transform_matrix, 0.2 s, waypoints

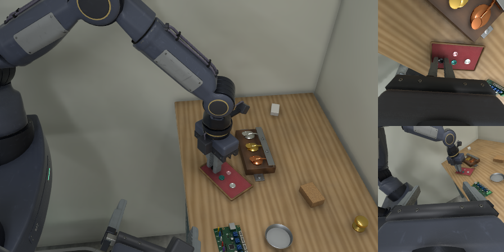R 423 -194 240, 13 93 -34, 89 -26 -38, 110. L 569 99 20, 0 0 -100, 50 -87 0, 14. Camera 437 -515 744, 8 72 -68, 99 -11 0
right matrix: 0.441 0.888 0.130 0.423 0.250 -0.260 0.933 -0.194 0.862 -0.379 -0.337 0.240; gripper: 0.110
left matrix: 0.865 0.502 -0.002 0.569 0.502 -0.865 -0.003 0.099 -0.003 0.002 -1.000 0.020; gripper: 0.014

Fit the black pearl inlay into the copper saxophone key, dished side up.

right matrix: 0.440 0.889 0.130 0.423 0.250 -0.261 0.932 -0.194 0.862 -0.378 -0.337 0.240
left matrix: 0.865 0.501 0.002 0.583 0.501 -0.865 0.004 0.099 0.003 -0.002 -1.000 0.049; gripper: 0.009
